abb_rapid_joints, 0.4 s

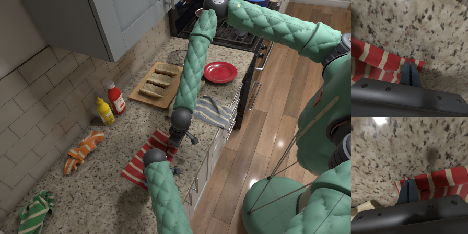R joints 106 8 -121 106 -92 61 105, 672 145 459, 17 -2 -99, 15 99 0, 2. L joints 89 65 -102 117 76 -72 -123, 702 350 459, 17 -2 -99, -3 100 -3, 2. Torso joints 716. Base. Camera 411 681 1366, 27 -58 -76, -94 -33 -8
T_ROB_R: MoveAbsJ [106.3,8.1,-120.5,105.8,-92.0,61.0,105.1], vmax, fine, tool0;
T_ROB_R: g_MoveTo 2.3;
T_ROB_L: MoveAbsJ [88.6,65.1,-101.7,117.3,75.5,-71.8,-123.4], vmax, fine, tool0;
T_ROB_L: g_MoveTo 2.4;
Set_torso [715.8];
Set_base [0.0,0.0,0.0];

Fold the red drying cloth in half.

T_ROB_R: MoveAbsJ [106.1,8.1,-120.7,105.6,-92.3,60.9,105.2], vmax, fine, tool0;
T_ROB_R: g_MoveTo 1.2;
T_ROB_L: MoveAbsJ [88.3,65.0,-101.7,117.1,75.3,-71.5,-123.5], vmax, fine, tool0;
T_ROB_L: g_MoveTo 0.5;
